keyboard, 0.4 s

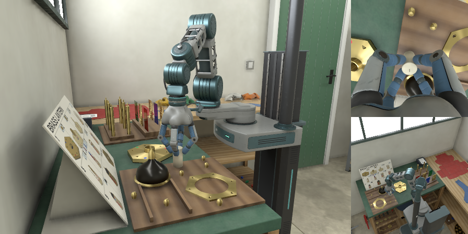R 5 317 821, 0 100 0, -22 0 -98, 28, tips 0 -24 155, 23 0 156, 0 23 156, -23 0 156. Base. Camera 394, 0 24 97, 100 1 0

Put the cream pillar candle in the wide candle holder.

> a27 r26 w30 x15 thumb 0 -1 1
